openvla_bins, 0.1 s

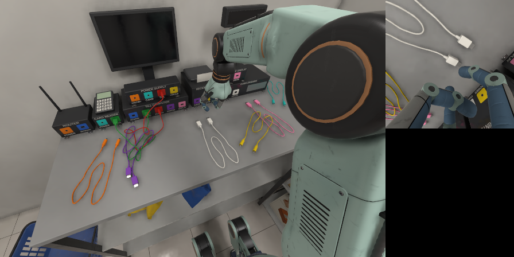R 88 -81 626, -4 60 80, -38 -75 54, 37, tips 0 29 102, 22 13 147, -22 12 147. Base. Head -21 47. Camera 490, 0 -68 -73

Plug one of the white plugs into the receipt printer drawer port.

129 133 136 128 128 128 65 128 128 128 128 128 128 128 128 128 128 128 128 128 128
